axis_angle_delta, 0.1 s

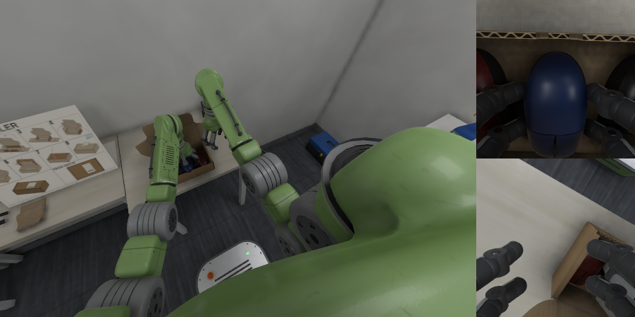R 538 -167 934, 0 0 -100, -49 87 0, 55, tips 18 -36 147, 18 35 147, -18 36 147, -18 -36 147. L 569 -9 806, 0 0 -100, 2 100 0, 48, tips 18 32 146, 18 -32 146, -18 -32 146, -18 32 146. Base. Camera 96 -34 1467, 49 -26 -83, -46 -89 0

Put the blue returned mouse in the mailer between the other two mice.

right position: 0.7 0.2 0.6; rotation: 0.26 -0.12 0.96 5.2; gripper: 5.4; thumb: 0.0 0.0 0.0; index: 0.0 0.0 0.0; middle: 0.0 0.0 0.0; ring: 0.0 0.0 0.0
left position: -0.1 0.0 0.1; rotation: 0.67 0.37 0.64 0.1; gripper: 3.5; thumb: 0.0 0.1 0.0; index: 0.0 -0.1 0.0; middle: 0.0 -0.1 0.0; ring: 0.0 0.1 0.0
base: 0.0 0.0 0.0
